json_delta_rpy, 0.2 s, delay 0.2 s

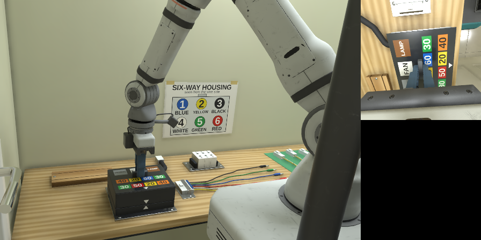R 409 292 87, 0 0 -100, -100 -1 0, 9. Base. Camera -356 488 488, 89 -36 -30, -35 -93 7

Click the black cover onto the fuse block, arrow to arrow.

{"arm": {"position": {"x": 0.1, "y": 0.3, "z": -4.9}, "grip": 0.00}}
